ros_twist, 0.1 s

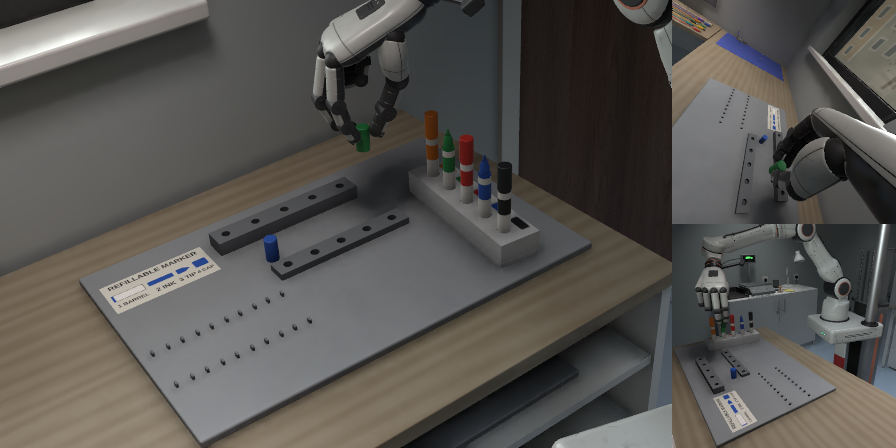R 689 211 187, 2 7 -100, 13 99 8, 13, tips 22 47 176, 33 80 178, 9 81 178, -14 58 89, -30 56 81. Base. Camera -476 557 858, 80 -20 -56, -30 -95 -9

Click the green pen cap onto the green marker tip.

twist: {linear: {x: -0.001, y: -0.228, z: 0.037}, angular: {x: 0.02, y: -0.08, z: 0.08}}
gripper: {position: 0.009}
thumb: {thumb_x: 0.000, thumb_y: 0.000, thumb_z: 0.000}
index: {index_x: 0.000, index_y: 0.000, index_z: 0.000}
middle: {middle_x: 0.000, middle_y: 0.000, middle_z: 0.000}
ring: {ring_x: 0.000, ring_y: 0.000, ring_z: 0.000}
little: {little_x: 0.000, little_y: 0.000, little_z: 0.000}
cmd_vel: {linear: {x: 0.000, y: 0.000}, angular: {z: 0.00}}
